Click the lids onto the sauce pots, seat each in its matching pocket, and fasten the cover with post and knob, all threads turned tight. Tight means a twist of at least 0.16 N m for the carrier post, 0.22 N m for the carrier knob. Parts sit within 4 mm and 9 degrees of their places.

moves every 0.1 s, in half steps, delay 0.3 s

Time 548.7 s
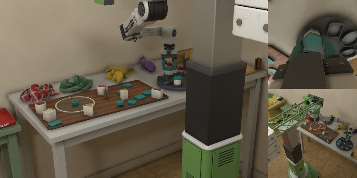C521 R550683804500600500600500507063e492607748

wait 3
R502498500
hold
R502496498
hold
hold
R500500500
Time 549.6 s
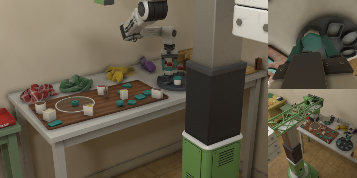C521 R550682804500600500600500507063e492607748

hold
R500494500
R500480500
R492466497e482482502
R479456488500498500500e466478497
R454466478500496500500e444488483
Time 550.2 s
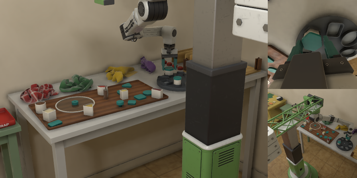C521 R550682804500600500600500507063e492607748

R427490466500492500500e426504462
R408512458500490500503e419516447
R402522455500490500500e418518439
R399524453500490500500e422516435
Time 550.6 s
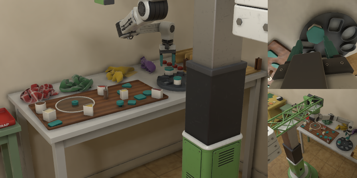C521 R545674802500600500600500508063e485603746

R399524453498492500500e427514430
R399524453498492500500e433512428
R400524455500490500500e437510427
R402526455500490500500e443508425
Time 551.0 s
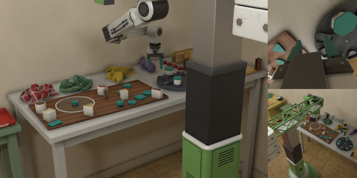C521 R525678792500600501599500515066e467607734

R401528453498490500500e451508424
R406530456498492500500e459508427
R414534462500492500500e466508435
R435532468500494502500
